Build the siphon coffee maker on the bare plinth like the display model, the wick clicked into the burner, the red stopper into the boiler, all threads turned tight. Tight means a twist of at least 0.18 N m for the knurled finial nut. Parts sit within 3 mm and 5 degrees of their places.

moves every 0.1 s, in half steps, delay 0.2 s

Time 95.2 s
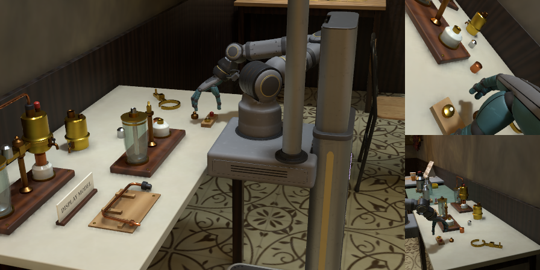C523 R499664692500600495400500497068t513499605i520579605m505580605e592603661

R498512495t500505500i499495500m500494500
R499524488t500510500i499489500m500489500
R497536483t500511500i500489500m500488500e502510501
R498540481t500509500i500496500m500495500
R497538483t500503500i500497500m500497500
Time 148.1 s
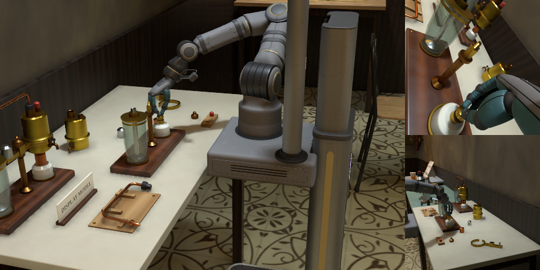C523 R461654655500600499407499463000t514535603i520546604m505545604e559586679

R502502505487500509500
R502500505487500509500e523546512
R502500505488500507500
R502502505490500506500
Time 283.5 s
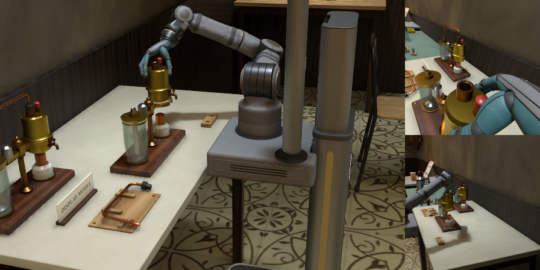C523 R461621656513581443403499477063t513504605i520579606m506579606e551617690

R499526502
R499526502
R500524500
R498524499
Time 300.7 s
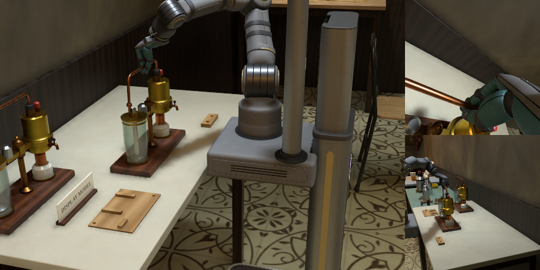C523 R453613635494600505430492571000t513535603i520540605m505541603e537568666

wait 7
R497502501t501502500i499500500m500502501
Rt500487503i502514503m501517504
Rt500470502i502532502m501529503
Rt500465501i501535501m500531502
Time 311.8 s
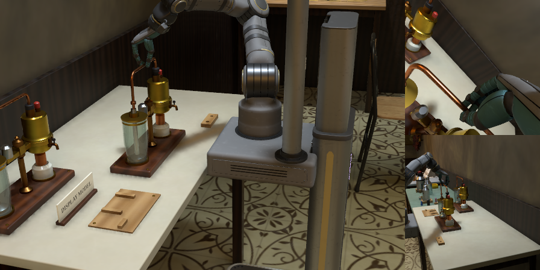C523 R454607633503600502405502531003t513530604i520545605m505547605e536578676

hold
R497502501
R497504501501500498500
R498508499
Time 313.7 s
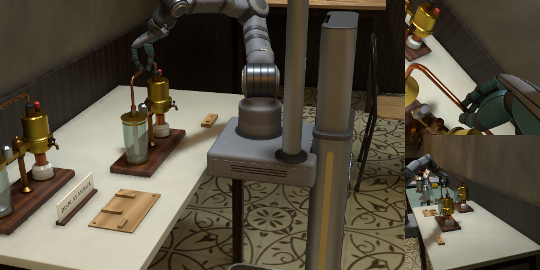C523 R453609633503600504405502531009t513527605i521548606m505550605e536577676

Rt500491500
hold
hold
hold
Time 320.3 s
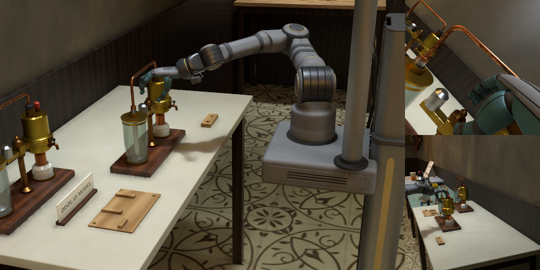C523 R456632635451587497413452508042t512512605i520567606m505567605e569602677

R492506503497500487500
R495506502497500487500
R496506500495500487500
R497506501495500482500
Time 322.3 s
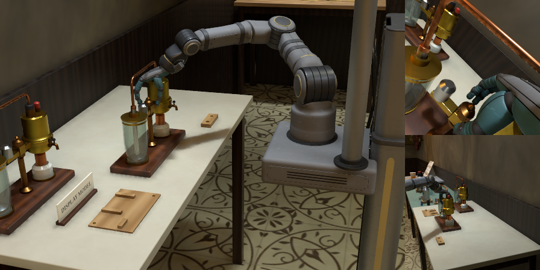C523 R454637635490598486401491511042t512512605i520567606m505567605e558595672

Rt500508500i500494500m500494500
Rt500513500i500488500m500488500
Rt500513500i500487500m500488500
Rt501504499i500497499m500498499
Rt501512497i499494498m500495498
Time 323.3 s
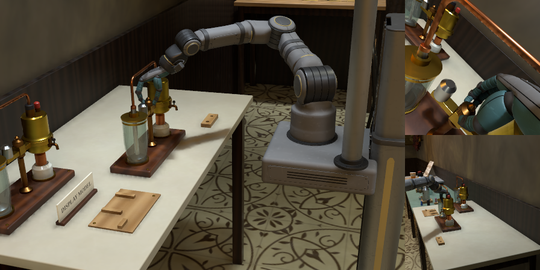C523 R455637635490598486401491511017t513525604i520555605m506555605e558595672

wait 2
R497498501498508499500
R499498502500520500500
R500498500500536500500
R500498500499548502500e491460478
R500498500499556502500
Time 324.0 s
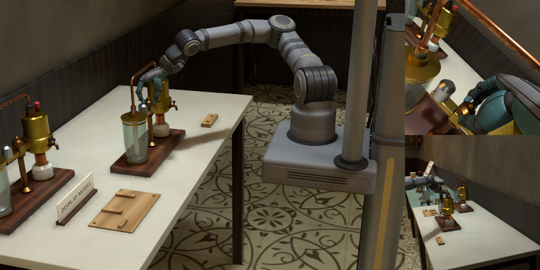C523 R455637635489598486402492517017t512525604i521554605m506555605e558594672

R499498502499560502500t505524490i497488496
R499498502502560501500t507526489m499487494
R499498502502562501500t509527489i497487496m499486494
R500498500500562500500t510527489e461474461
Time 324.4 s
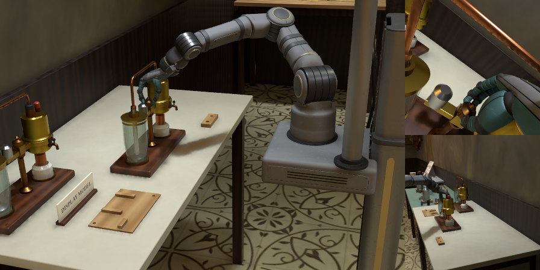C523 R455637635485598490413492548016t508526604i521554605m506555605e555586666

R500496500500562500500t512527488
R500496500500558500500
R500496500502554501500
R500496500502542501500t516526488m498486493
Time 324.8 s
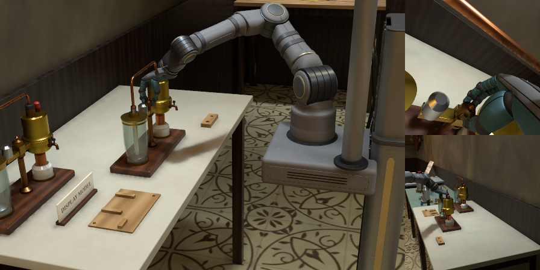C523 R455637635483598495430492571014t505527603i521553605m506555605e550582662

Rt518526489
R502496501t520525489
hold
Rt521524490i496488495m499489495
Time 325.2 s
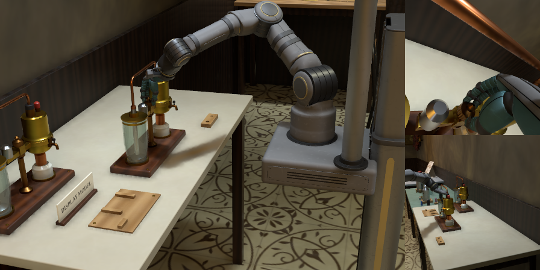C523 R455637635482598499447491584013t503528602i522553605m505554604e545580656

hold
Rt515517494i497491496m500492496
Rt505506499i499496499m501498499
Rt499500500i500499500m501501500
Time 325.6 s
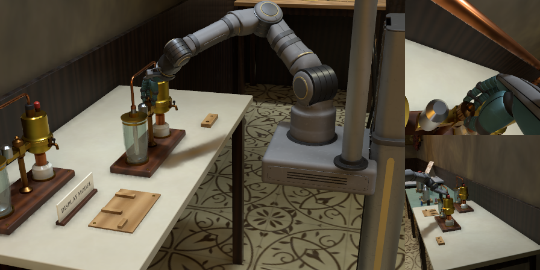C523 R455637635482598499447491584013t505528603i522554605m504553604e545580656

R498496499499502502500t499499500i500501500m501502500
Rt500498500i500501500m500503501
Rt501498500i500502500m500503501
R500500500t503493500i500505500m500506500
Rt507486501i499511500m500513500
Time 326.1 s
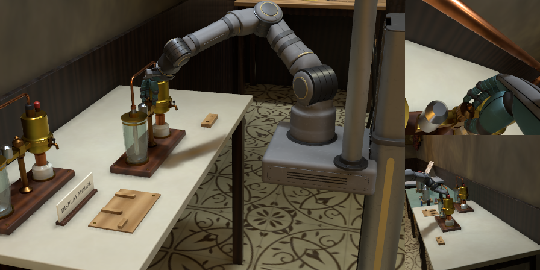C523 R455637635482598499448491585018t502525603i522555605m505556604e545580656

Rt509487501i498509500m500510500
Rt507493501m500505501
hold
hold
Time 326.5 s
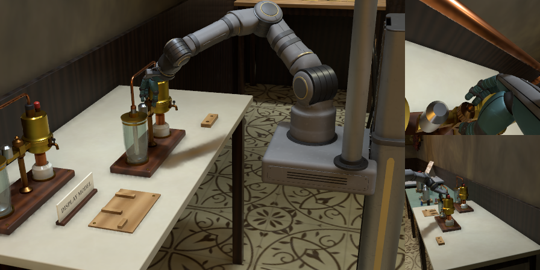C523 R454637635482598499448491585038t508515604i521564606m505566605e545580656

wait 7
R499500502500496500500
R499498502500490500500
R499498502499482502500e515506519
R502498501498474504500
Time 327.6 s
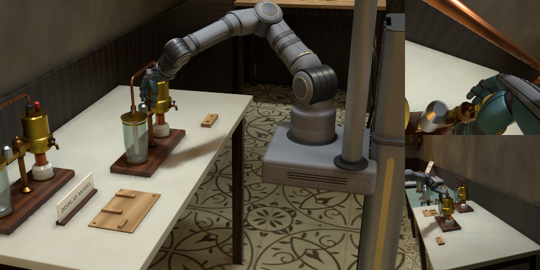C523 R454637635482598499446491584041t512513604i520566606m505566606e545580656

R501498503497468505500
R501498503496464507500
R501498503496466507500
R501498503498468508500
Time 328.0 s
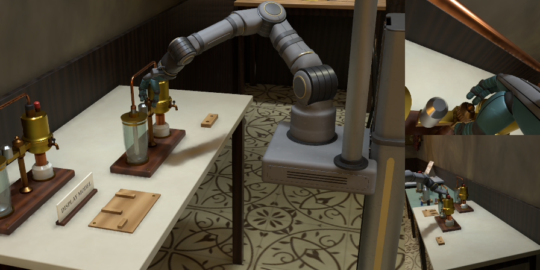C523 R455637635480598496436491576041t512513604i520566606m505566606e548581659

R500498500499474506500
R500500500500478504500
R500498500502482505500
R502498501504482506500e517510515
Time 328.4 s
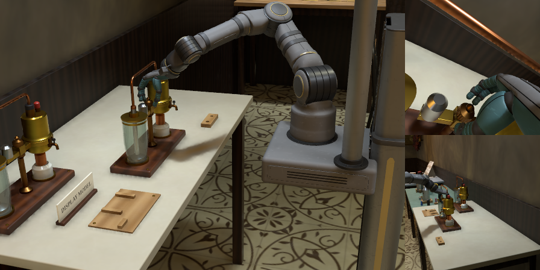C523 R455637635478597491424488564041t512513604i520566606m505566606e554583664

R502496501506480510500
R502496501508476511500
R502496501509474513500
R502496501509472513500
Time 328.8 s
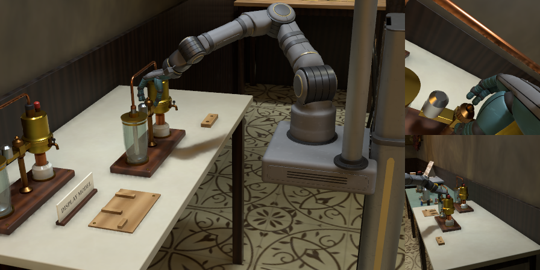C523 R455636635474596491418483555041t512513604i520566606m505566606e557584666

R502496501507476512500
R500496500506482510500
R500494500508486511500
R500494500509486513500
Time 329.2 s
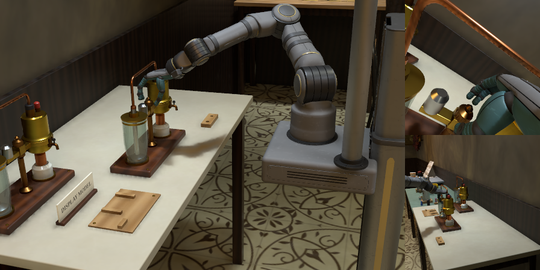C523 R455636635469595491413476543041t512513604i520566606m505566606e560585668

R502492501510484516500
R503492499511482519500
R503492499513484520500
R503492499512486517500
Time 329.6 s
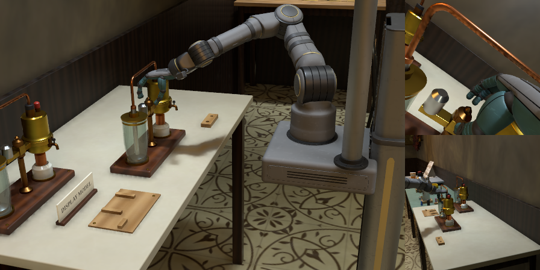C523 R455634635462592493412466533041t512513604i520566606m505566606e564586670

R504492500510488516500
R505492498509488513500
R507490499509486513500
R510490498512486512500
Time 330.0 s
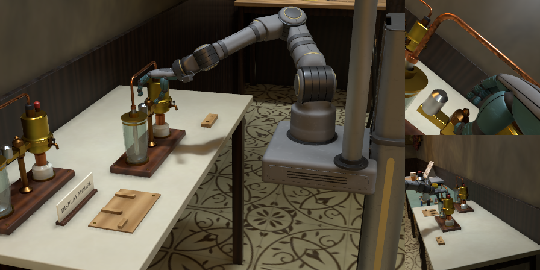C523 R455633635454589496413456524041t512513604i520566606m505566606e567588671

R521488495512484508500
R533486492512484504500
R550484485509482495500
R565484481508480488500
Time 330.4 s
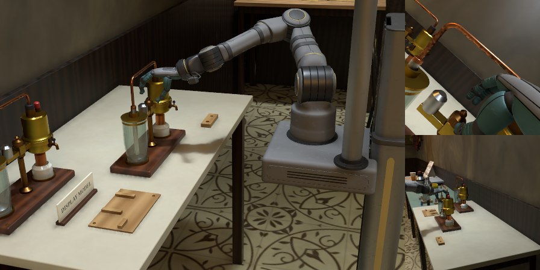C523 R458631634450586497414451514041t512513604i520566606m505566606e571589672

R579482476508478484500
R587480474508476479500
R588478472509476478500
R583478472507478477500e579446434
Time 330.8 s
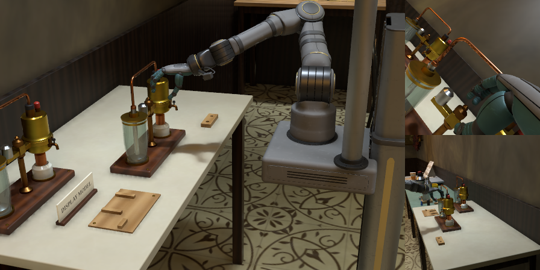C523 R467629632455589496411455504041t512513604i520566606m505566606e579583669

R568480476507482481500e562484466
R549484482504486484500e542512496
R529490490e523518507
Re510512507
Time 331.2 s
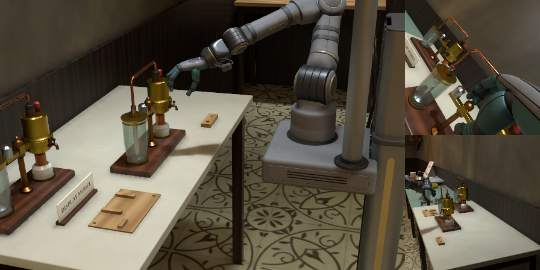C523 R482625627466594496406466491041t512513604i520566606m505566606e594575659

hold
hold
hold
hold
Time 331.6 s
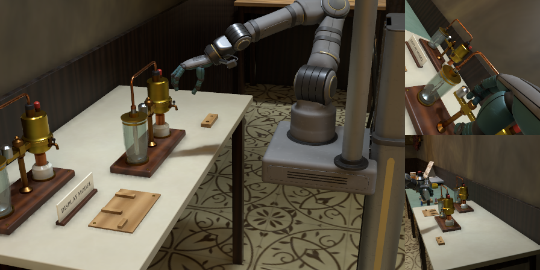C523 R484625626469595496406468489041t512513604i520566606m505566606e595576660

hold
hold
hold
hold
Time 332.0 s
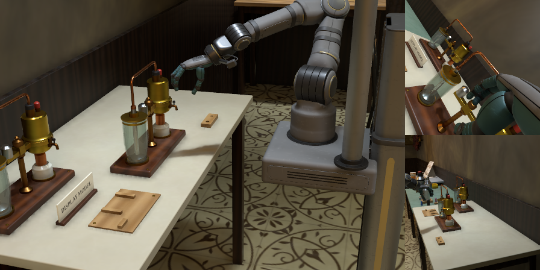C523 R483625626469595496406468489041t512513604i520566606m505566606e595576660

hold
hold
hold
hold
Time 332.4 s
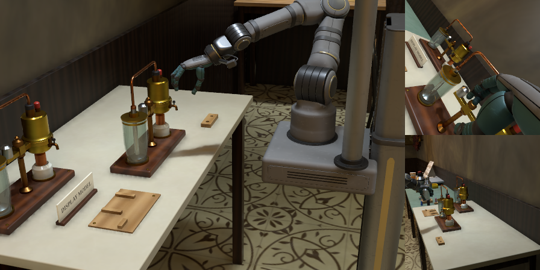C523 R483625626469595496406468489041t512513604i520566606m505566606e595576660

done
